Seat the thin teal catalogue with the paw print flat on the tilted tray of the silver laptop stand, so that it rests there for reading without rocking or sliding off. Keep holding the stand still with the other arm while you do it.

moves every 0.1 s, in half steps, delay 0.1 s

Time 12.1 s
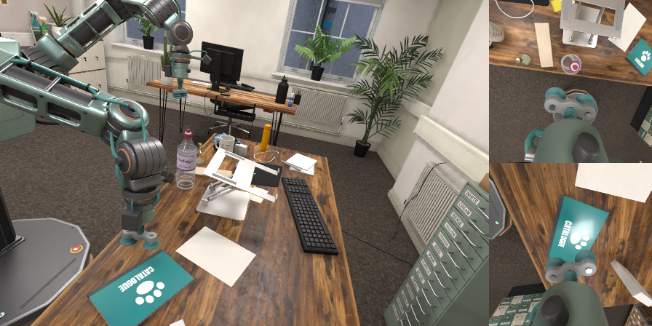C527 R460610350498599486600500491040e388527357 L453558464507599487472490405040e391493513

R511574494491506500500
R502544492495504498500
R500520496497502499500
hold
hold
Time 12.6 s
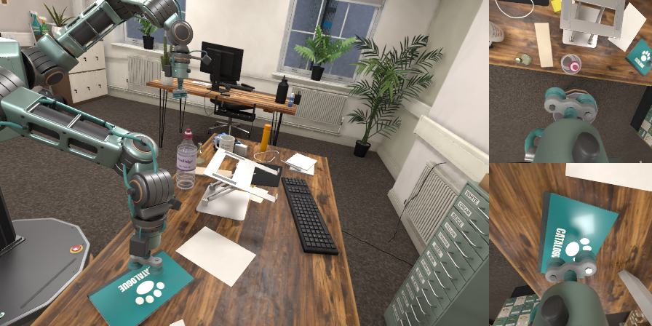C527 R462624349497598481599500486040e392543363 L453558464507599487472490405040e391493513

R500500500
R498514496
R498532492
R498546488
R498550488500500500460
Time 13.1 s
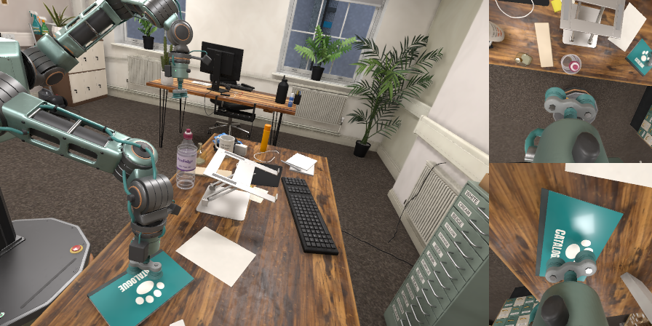C527 R462628348497598481599500486040e392545362 L453558464507599487472490405040e391493513

R500542491
R499530494
R500522496
R500518496
R499512498
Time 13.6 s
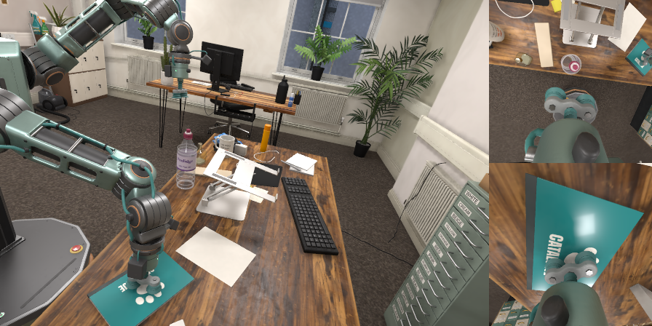C527 R462637346497598481599500486000e392553361 L453558464507599487472490405040e391493513

hold
R500506500499500498500
hold
hold
R500492500
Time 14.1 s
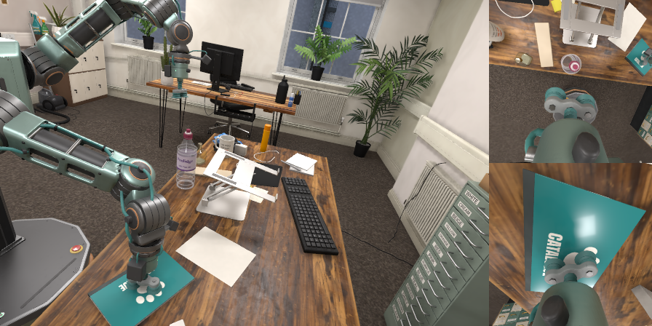C527 R461637346498598482599500486000e392553361 L453558464507599487472490405040e391493513

R498480501497498499500 L501500497500502500500
R501468502497488499500 L501502493502508499500
R500466504498476501500 L501504486501518497500
R501472506498468501500 L504508477500528496500
R503478510498464501500 L505510472502534495500
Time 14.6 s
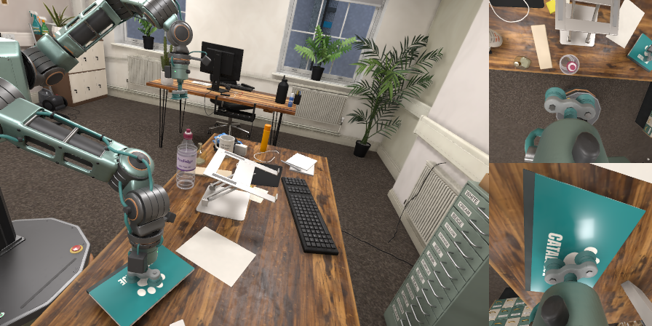C527 R461631347500598482600500497000e392547360 L454559462507599487463490407040e392493512

R503482514497460499500 L504512470502538495500
R503484514497460499500 L504512470502538495500
R502486517497460499500 L504514470502538495500
R504490520497462499500 L504516470502540495500
R504494520498462501500 L504516470502540495500
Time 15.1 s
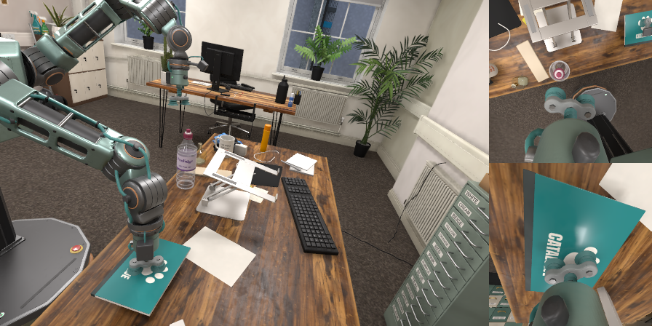C527 R462627351506598482595500531000e391538359 L455562455507599486434494425040e394493507

R506496519497462499500 L505516472501538493500
R504498520499460498500 L505516472501538493500
R505498522499460498500 L505516472502538495500
R507498521499462498500 L505516472502538495500
R505500522497462499500 L505518472502540492500
